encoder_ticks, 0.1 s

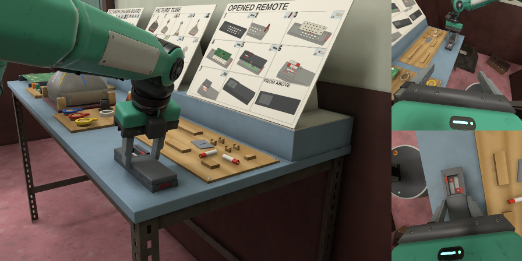R joints 82 53 -98 97 -78 65 -59, 583 -246 32, -5 36 -93, 99 13 -1, 51. L joints 33 35 -21 144 -106 84 1, 412 82 242, 29 -76 -58, -94 -33 -4, 110. Torso joints 554. Camera 397 -886 292, 41 86 -30, 90 -43 0
2980,2654,938,3150,1160,2787,1376,51,2428,2448,1809,3683,837,3005,2061,110,554

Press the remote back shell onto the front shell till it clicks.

2985,2652,940,3149,1159,2793,1380,41,2429,2448,1810,3685,838,3006,2063,110,554
